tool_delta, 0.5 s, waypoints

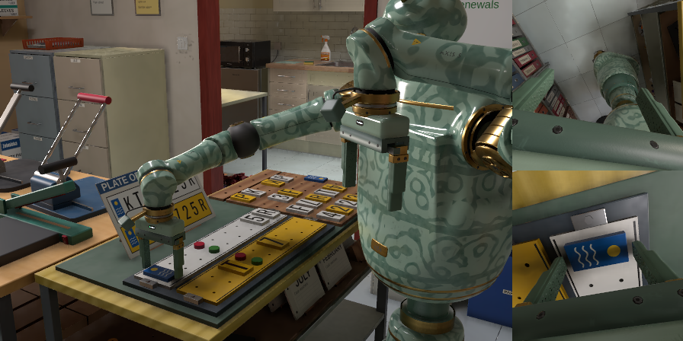R -220 578 1185, 0 100 -1, -84 1 55, 88. L 172 272 817, 0 100 0, -39 0 92, 110. Base. Camera 629, 0 28 96, 100 1 0

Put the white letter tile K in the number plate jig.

R443501474500500500503 L500500500 B500500500
